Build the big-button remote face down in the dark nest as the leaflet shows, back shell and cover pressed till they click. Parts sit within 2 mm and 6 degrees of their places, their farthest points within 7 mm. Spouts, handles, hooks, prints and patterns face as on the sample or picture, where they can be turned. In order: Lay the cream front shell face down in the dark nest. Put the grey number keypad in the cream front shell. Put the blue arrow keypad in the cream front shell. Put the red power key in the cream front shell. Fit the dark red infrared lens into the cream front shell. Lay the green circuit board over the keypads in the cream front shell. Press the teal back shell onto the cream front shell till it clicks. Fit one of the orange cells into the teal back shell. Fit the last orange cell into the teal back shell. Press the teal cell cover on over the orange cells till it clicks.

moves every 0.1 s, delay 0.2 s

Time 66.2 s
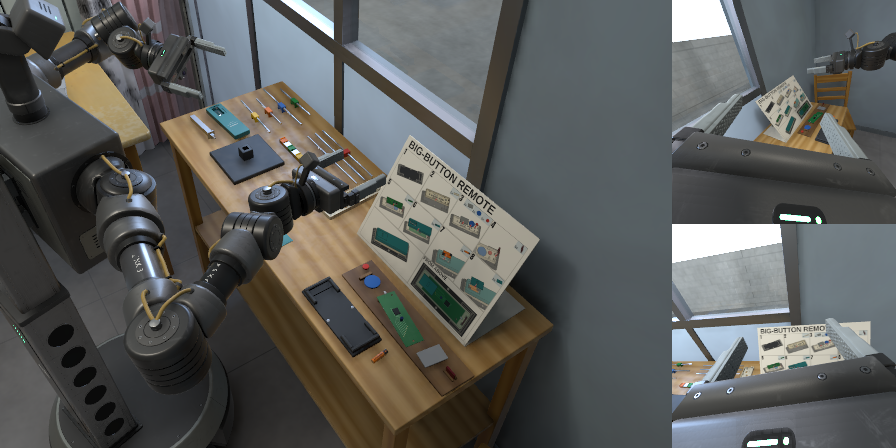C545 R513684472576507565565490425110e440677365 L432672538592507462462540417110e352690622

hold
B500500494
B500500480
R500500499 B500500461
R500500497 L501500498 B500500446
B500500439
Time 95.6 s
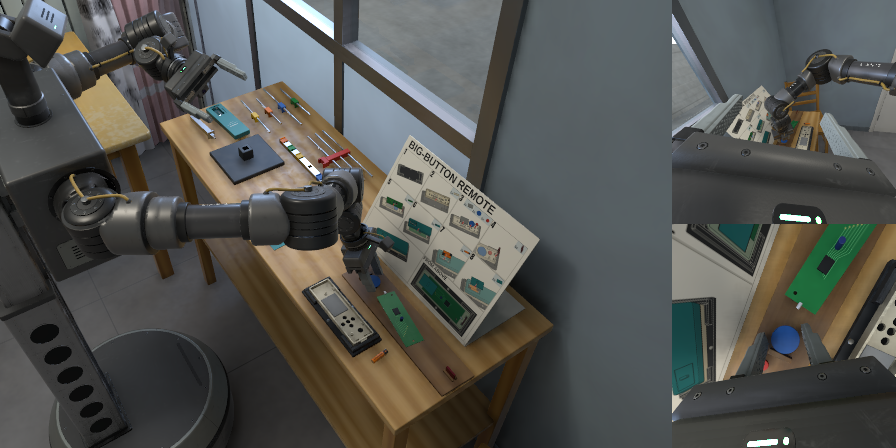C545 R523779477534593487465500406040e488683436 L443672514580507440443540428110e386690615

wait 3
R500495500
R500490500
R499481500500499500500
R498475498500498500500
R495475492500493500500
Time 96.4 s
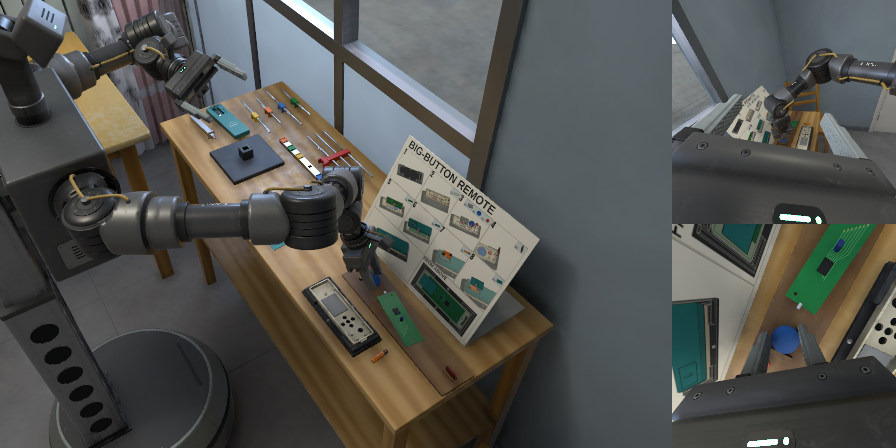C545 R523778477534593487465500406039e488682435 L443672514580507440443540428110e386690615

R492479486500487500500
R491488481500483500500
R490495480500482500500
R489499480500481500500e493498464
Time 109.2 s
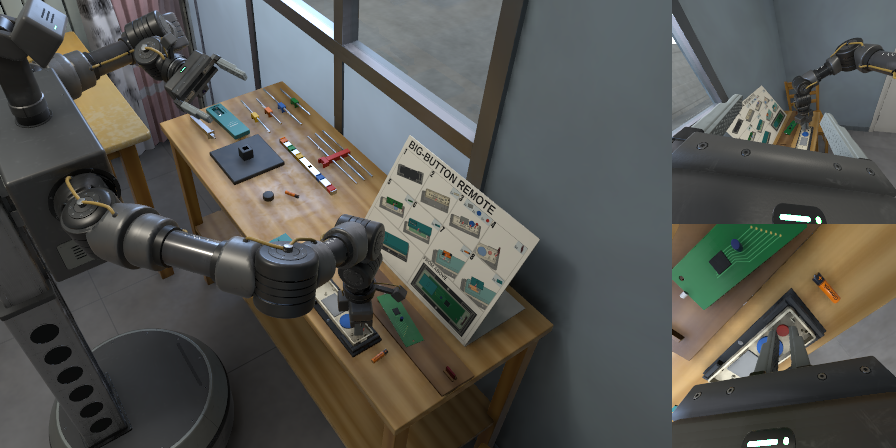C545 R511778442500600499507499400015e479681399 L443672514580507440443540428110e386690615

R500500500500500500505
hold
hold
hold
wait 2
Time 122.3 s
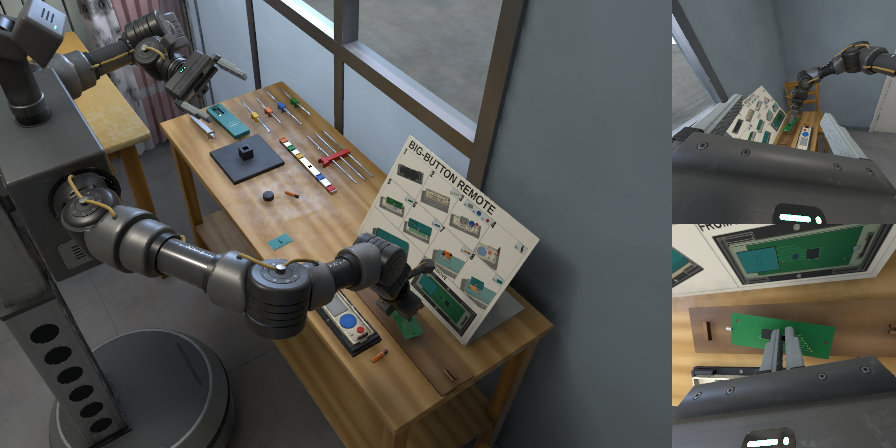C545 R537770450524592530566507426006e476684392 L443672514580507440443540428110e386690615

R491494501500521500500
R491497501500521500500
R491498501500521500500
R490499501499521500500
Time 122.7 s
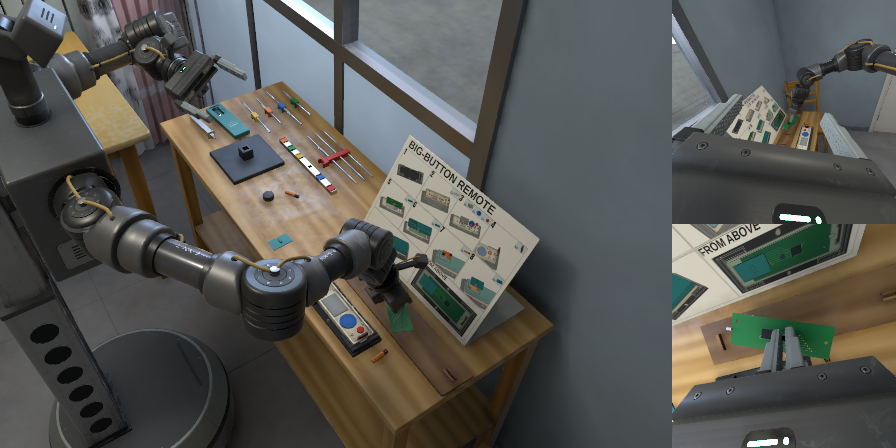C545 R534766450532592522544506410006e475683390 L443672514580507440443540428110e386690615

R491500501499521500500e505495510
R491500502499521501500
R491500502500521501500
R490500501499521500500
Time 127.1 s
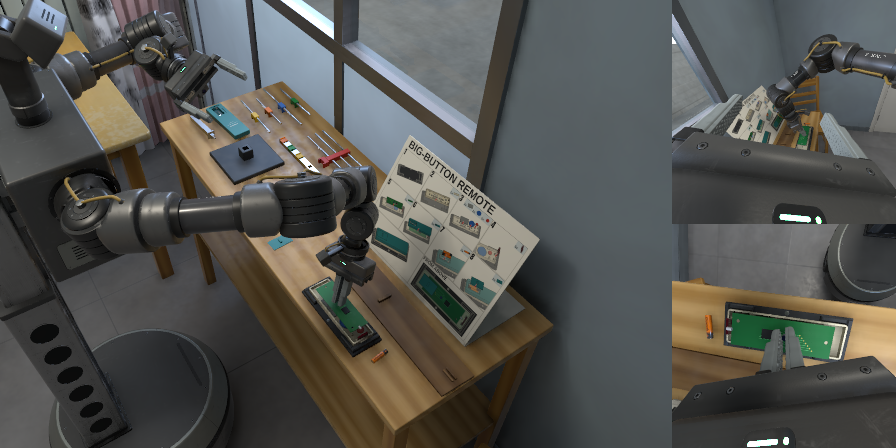C545 R501771455479593471420501560006e486673432 L443672514580507440443540428110e386690615

R500509501
R500509500
R500507500
R500505500
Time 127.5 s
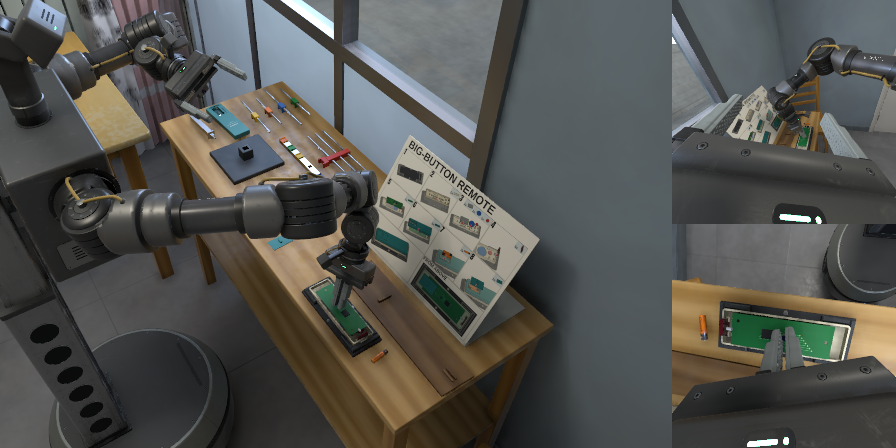C545 R500774455478593471420500560006e487675433 L443672514580507440443540428110e386690615

hold
hold
R500500500
hold
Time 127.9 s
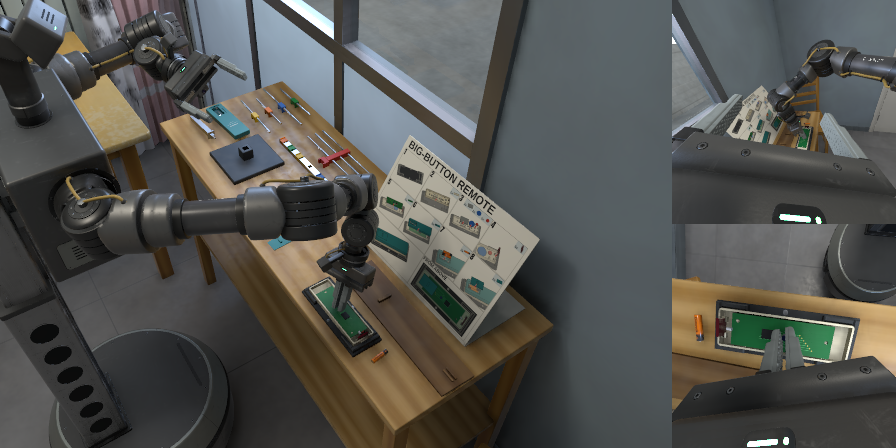C545 R501776455478593471420500560006e487676434 L443672514580507440443540428110e386690615

hold
R499500500500500500510
hold
R500500500
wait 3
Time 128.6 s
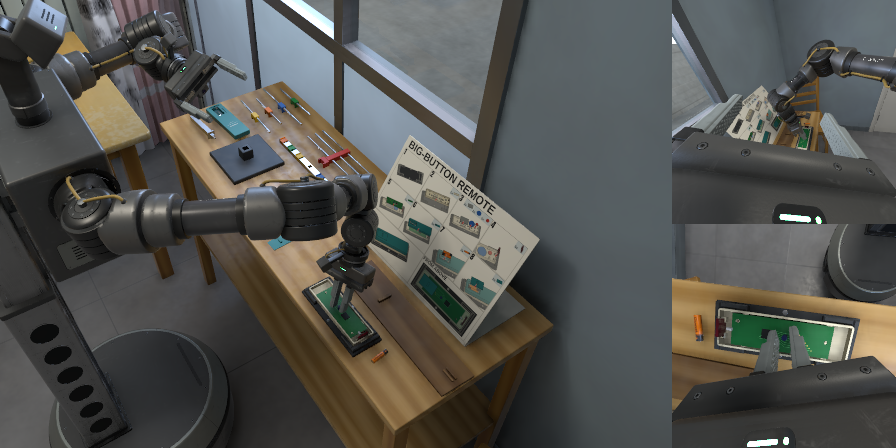C545 R501776455478593471420500560016e487676434 L443672514580507440443540428110e386690615

L498505507501500501464
L496511516502500503500
L492520530504500506500
L489527541505499509500
L488532547506499510500
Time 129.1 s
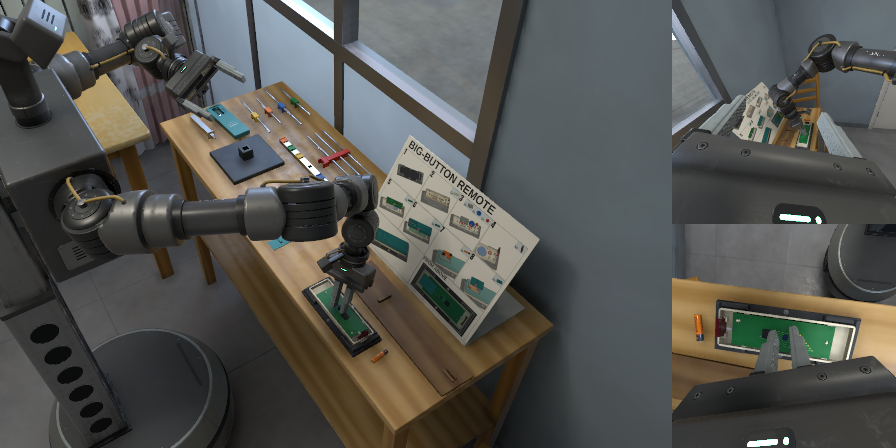C545 R501776455478593471420500560016e487676434 L442675518580510440442540429093e384691617

L488533548506500510500
L488533547506500510500
L488533547506500511500
L488533547506499511500
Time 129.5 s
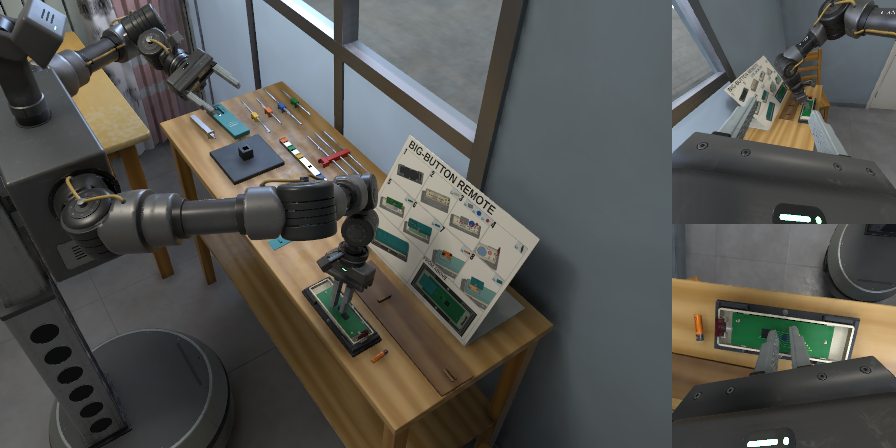C545 R501776455478593471420500560016e487676434 L438688537578525442437537432074e367694629

L488533547506499510500
L488533547506500510500
L488534548506500511500
L489533548506500511500
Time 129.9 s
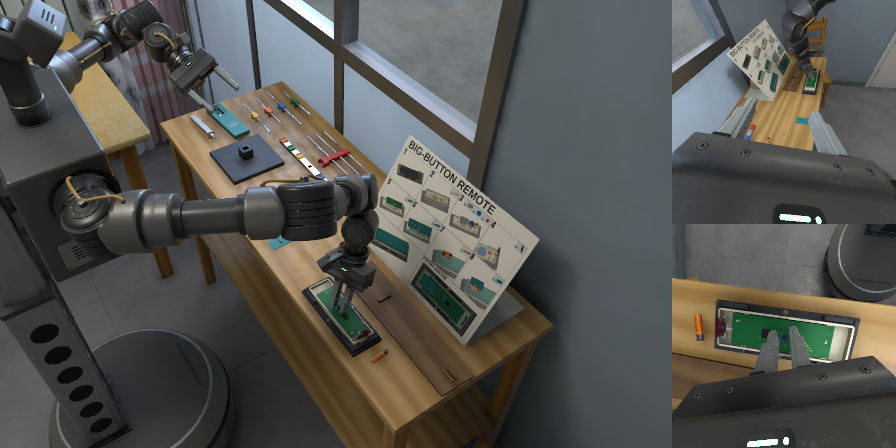C545 R501776455478593471420500560016e487676434 L433701555573541446433533434074e349698636

L489533548506499511500e468498506
L488533547506499511500
L488533548506499511500
L488534548506500511500
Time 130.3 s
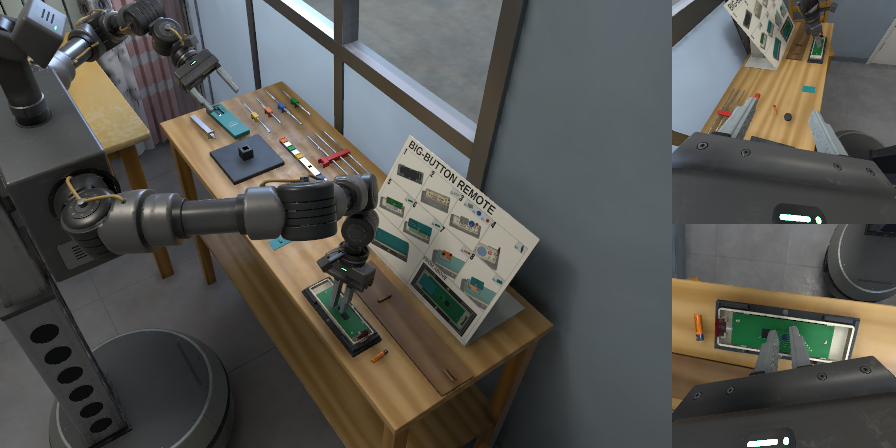C545 R501776455478593471420500560016e487676434 L428714575566555449428528436074e335699639

L489533547506500510500
L488534548506499511500
L488533547506499511500
L488533548505499511500
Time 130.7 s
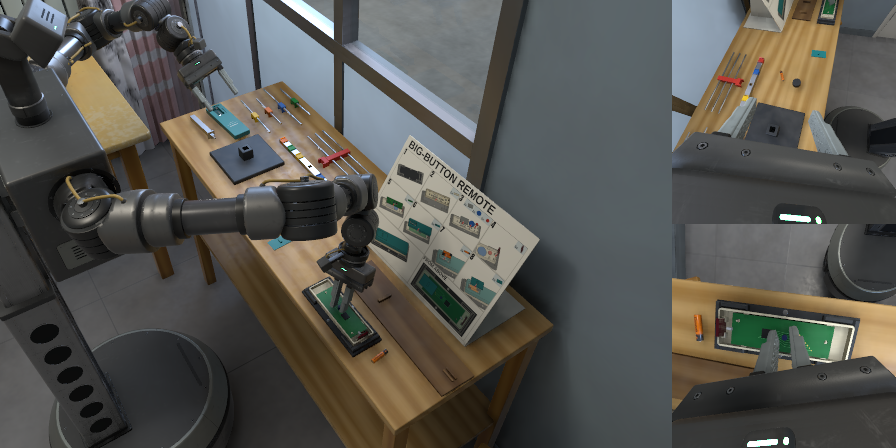C545 R501776455478593471420500560016e487676434 L424726591559566454425523438074e327699640

L488533547505500511500e499492500
L488533548506500511500e504488501
L489533548506500511500e508482501
L489533547506499511500e511480501
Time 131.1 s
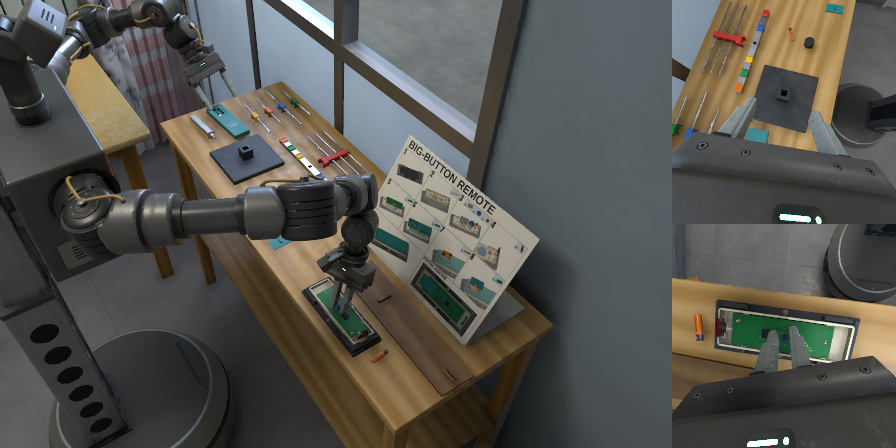C545 R501776455478593471420500560016e487676434 L419741613547579459422515439074e326697640

L489533547505499511500e516482500
L488533547505499511500e520483499
L489533546505500511500e526487498
Re500499501 L489536544506500510500e528492496
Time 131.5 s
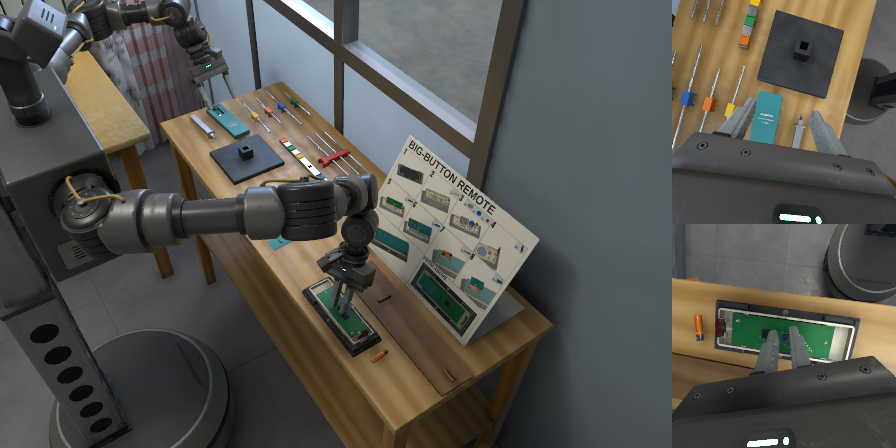C545 R501776455478593471420500560016e487676434 L414754632534587465421507439074e330690640

L491537537505500508500e528500496
L495533524503499505500e521505495
R499501499 L497528510502499503500
L500515502
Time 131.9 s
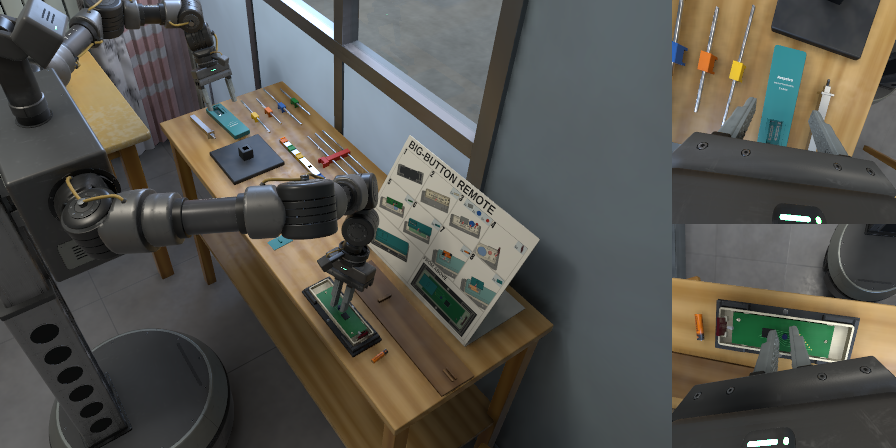C545 R501776455478593471420500560016e487676434 L410768648523593471420501440074e340687639

hold
hold
hold
hold
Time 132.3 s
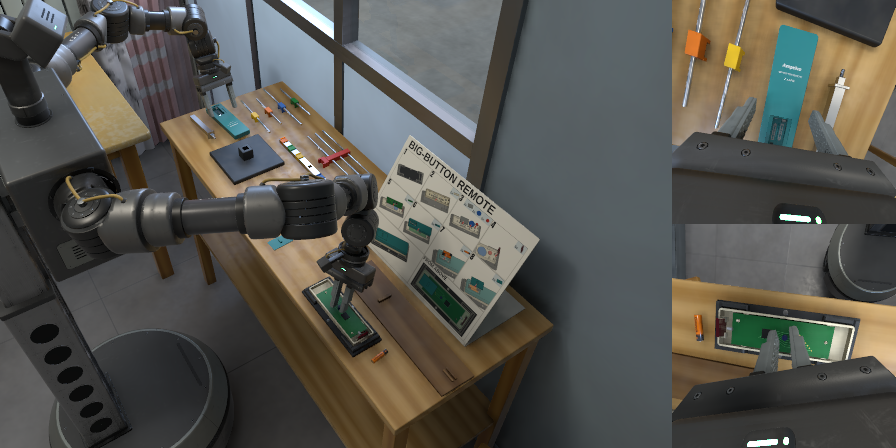C545 R501776455478593471420500560016e487676434 L409774649522593472421500439074e343690638

L500504499
L500507499
L500512499
L500514500
L500513500
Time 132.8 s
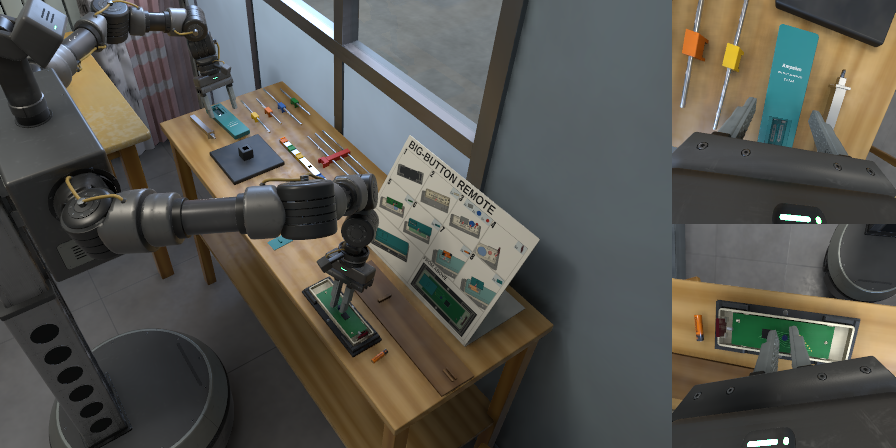C545 R501776455478593471420500560016e487676434 L409775649522593472421500439074e343690638

L500508500
L500504500
hold
hold
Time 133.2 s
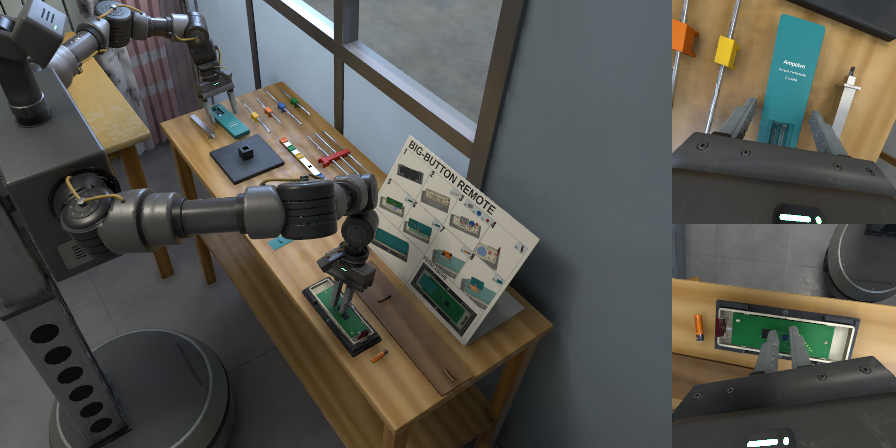C545 R501776455478593471420500560016e487676434 L410780649522593472421500439074e344693638

L500499500500500500468
hold
hold
hold
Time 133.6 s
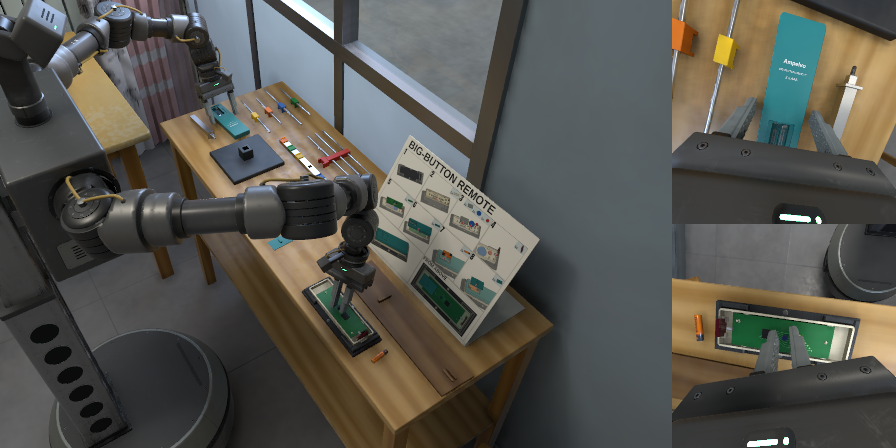C545 R501776455478593471420500560016e487676434 L410780649522593472421500439067e345693638

hold
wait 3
R500496500 L500495500
R500491500 L500489500
R499483502 L500479500
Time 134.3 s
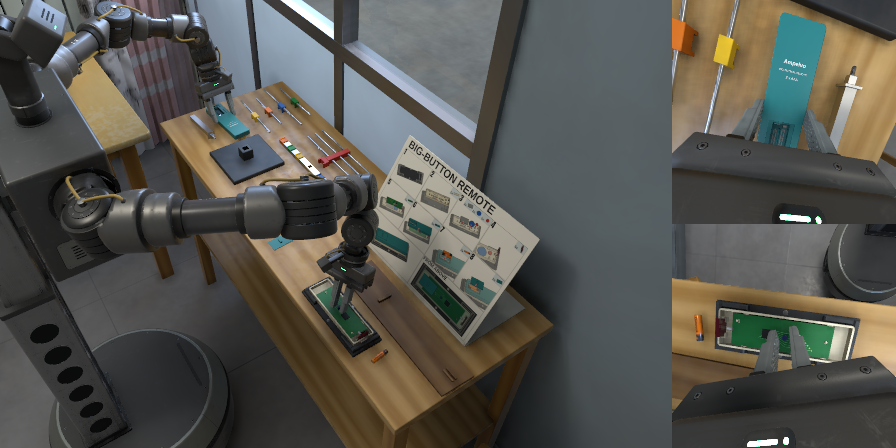C545 R501776455478593471420500560016e487676434 L410780649522593472421500439055e345693638

R497478505 L500472499
R493477515e497482507 L503468495500499500500
R488480525e496479519 L507469489500498500500
R484485534e497485526 L517478476499494500500
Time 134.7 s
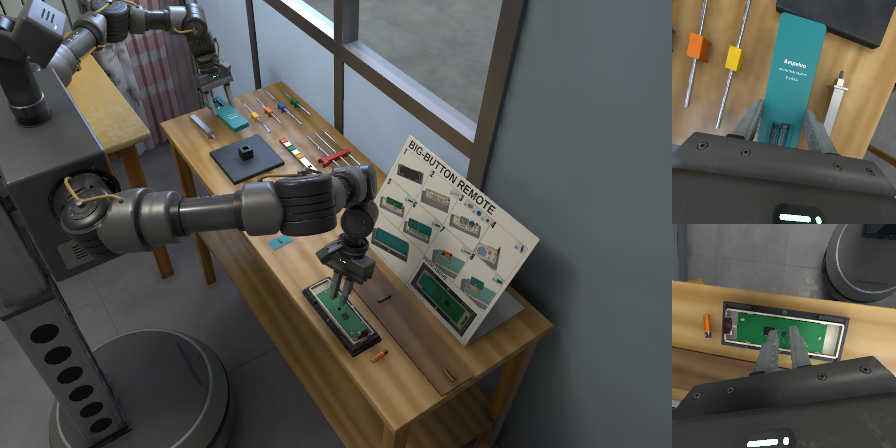C545 R500769456478593471420500560016e486673433 L410771649522593472421500439055e343689638

R483489537e497490527 L527489462499490500500
R486493530e498496522 L533497453500488500500
R490496521 L535499450500488500500
R495498510 L535499450500488500500
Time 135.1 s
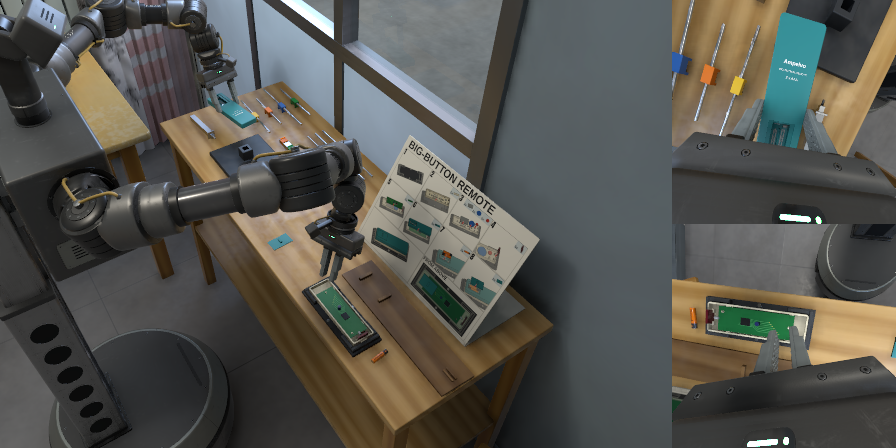C545 R494763469479593471420500560016e485666442 L417764638524593474427500431055e342686638

L535499450500488500500
L534499451500488499500
L534500450499488499500
L534500451499488500500
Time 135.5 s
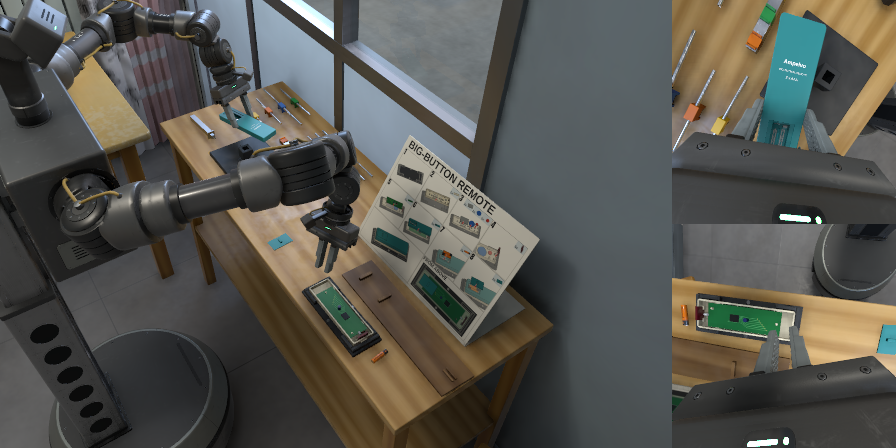C545 R492762473478593471420500560016e485666446 L431764619528594479440500420055e350689636

L534500451499488500500
L534499452500488500500
L534499452500488500500
L534499451500488500500e544500471
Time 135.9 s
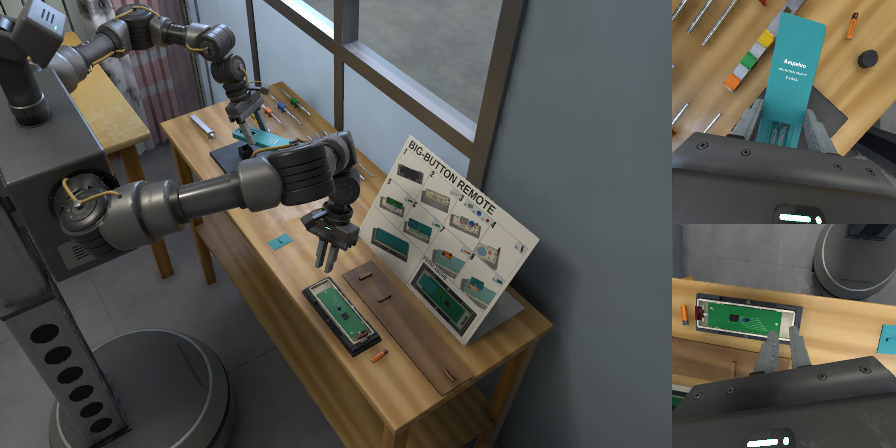C545 R492762473478593471420500560016e485666446 L445764599532593483454500411055e364691630

L534500451500488500500e544499467
L534500452501488499500e543498464
R500500500 L532500454500488499500
L525500464500491500500
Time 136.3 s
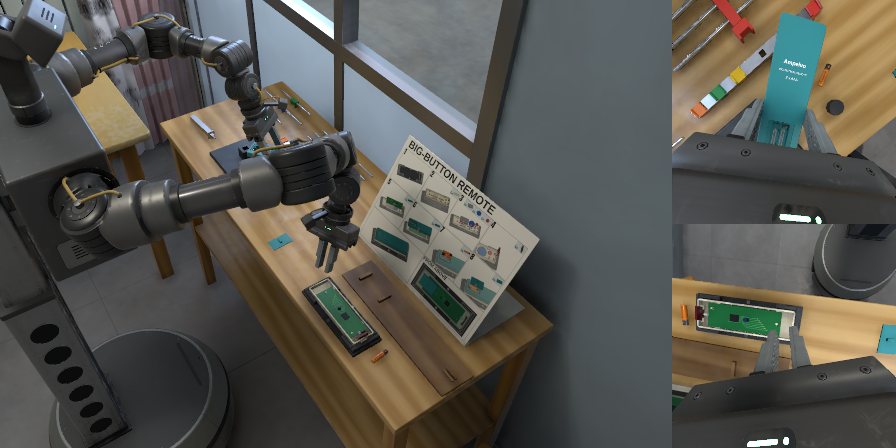C545 R492762473478593471420500560016e485666446 L459764580534593489469500405055e381692619

L517499475500494500500
L508499488500497500500
hold
hold
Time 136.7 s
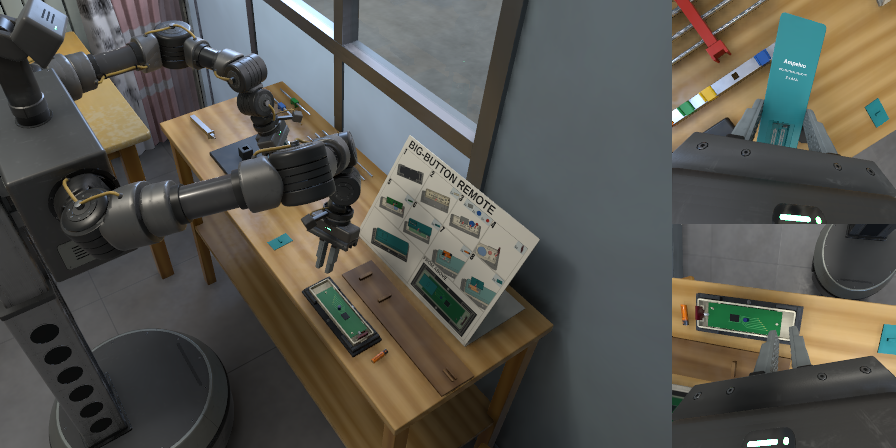C545 R492762473478593471420500560016e485666446 L468764566535593493480500402055e394692606

hold
hold
B500500497
B501500490
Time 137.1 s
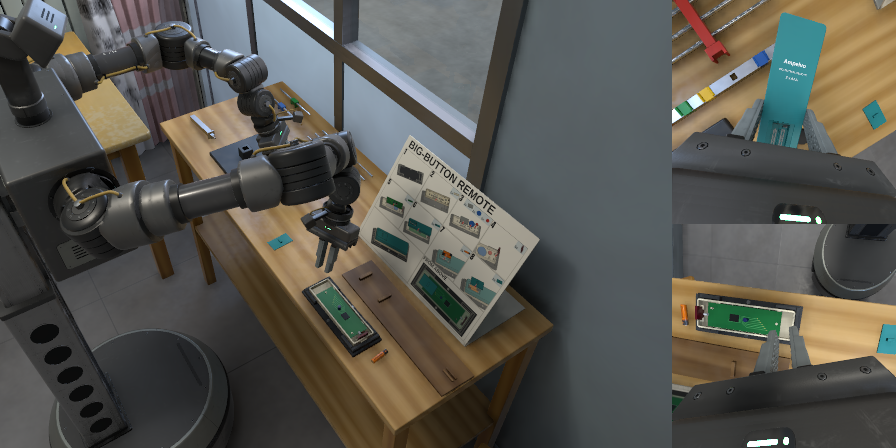C545 R492762473478593471420500560016e485666446 L468764566535593493481500402055e395692605

B503500478
R500500499 L501500498 B504500466
B505500455
R501500497500501500500 L501500498501500500500 B506500445
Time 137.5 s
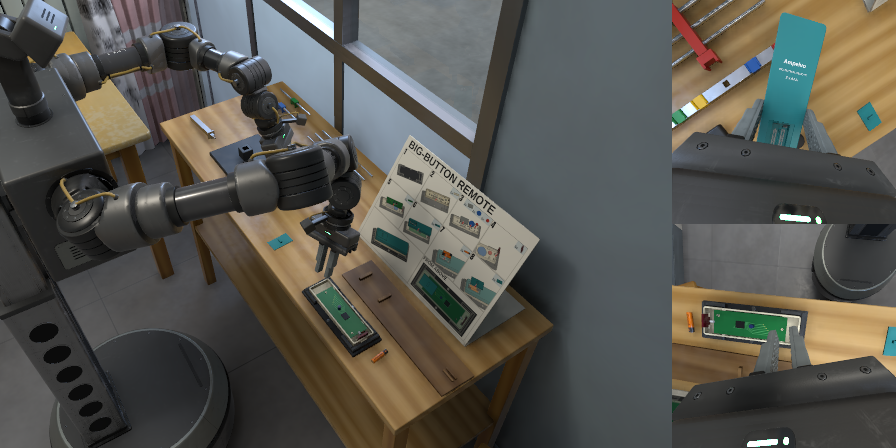C545 R492762468477593471422500563016e484666442 L472764562535593491477500403055e399692604

L500499499 B507500437
B508499429
R499500499 L500500499 B508499425
L500500499 B509499420
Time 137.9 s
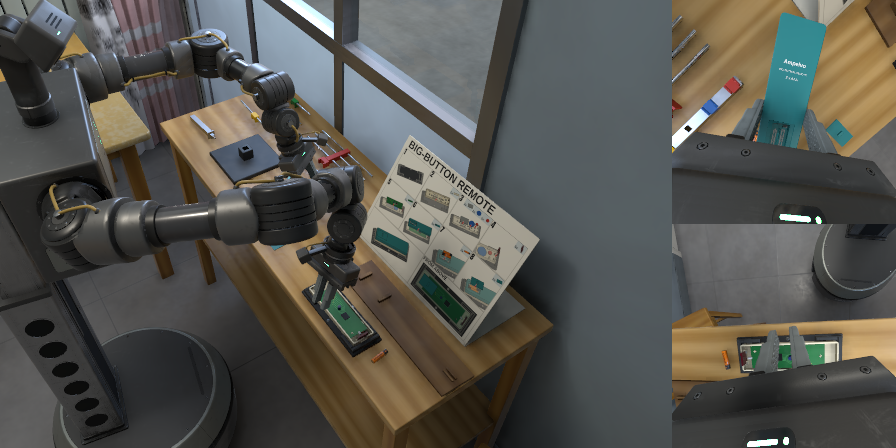C545 R490762444473593476434500575016e478666422 L486764540533593486461500408055e419692595

B509499420
B509499419
B508499420
B508499422
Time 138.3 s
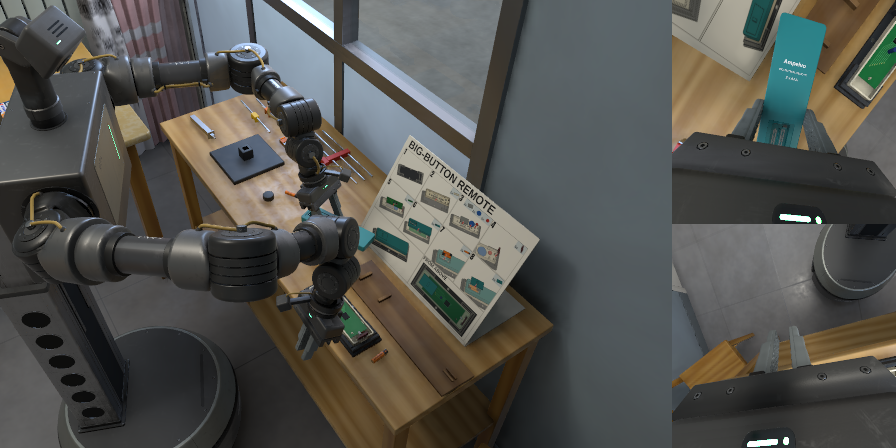C545 R481762413468593483453500588016e465666394 L498764507529593479441500419055e446692576

B508499428
B507499436
B506499445
R500499502 B505500453
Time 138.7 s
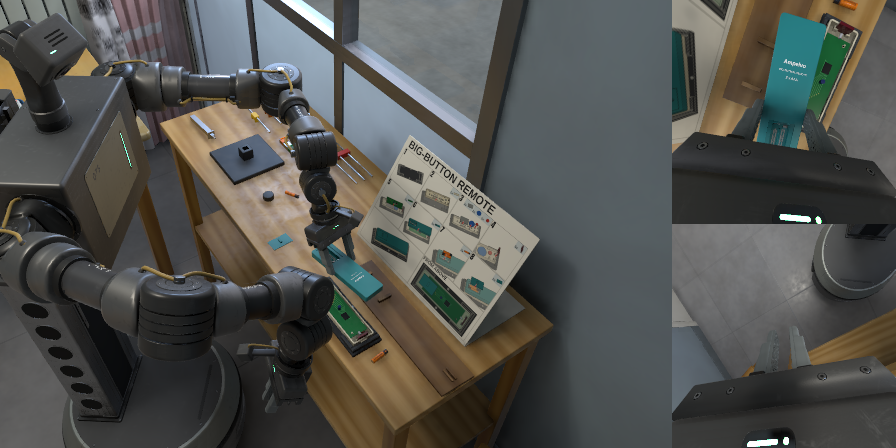C545 R465762385465593490474500597016e444666370 L503764473524593473425500434055e467692552

L500499502 B504500463
R501500501 B503500474
R501500501 B502500486
L500500502
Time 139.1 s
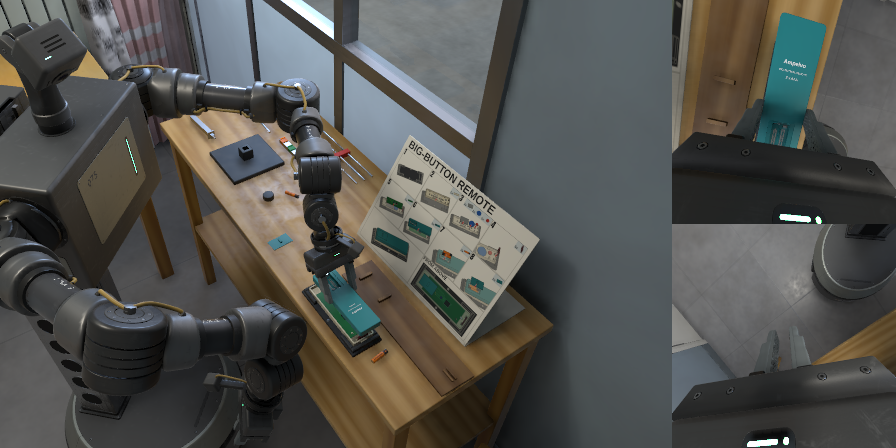C545 R453762372464593495486500599016e430666358 L502764454520593471417500444055e478692535

R501499502
hold
hold
R499500500500499500500
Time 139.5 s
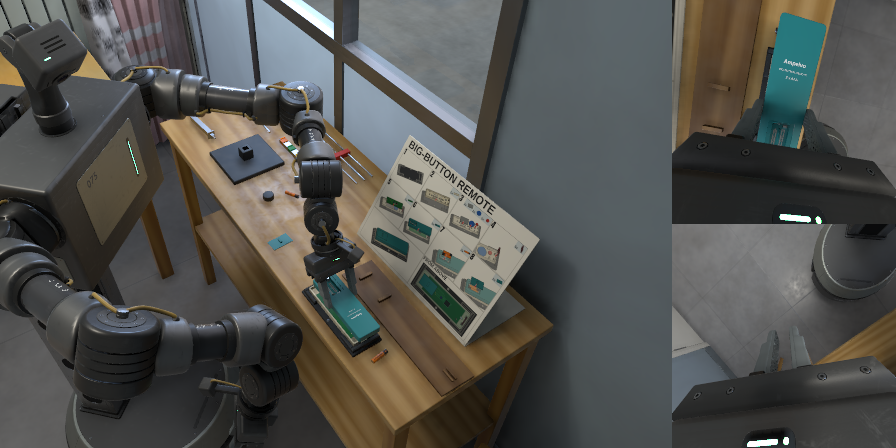C545 R452762370464593495488500599016e427666357 L502764452520593470416500446055e480692532

hold
R500500500
L500499501
hold
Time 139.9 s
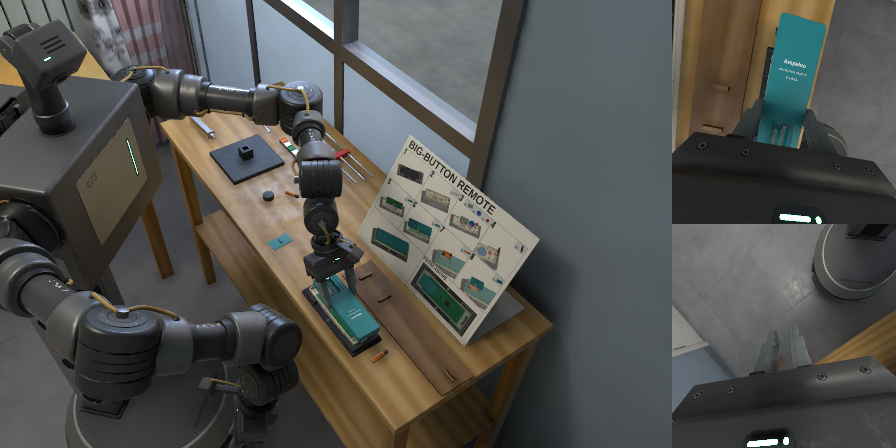C545 R452762371464593495487500599016e427666357 L502764452520593470416500446055e480692532

hold
hold
R502500501500497500507 L500510504
R504500502500493500500 L500518507500499500500
R508500503500487500500 L500517507
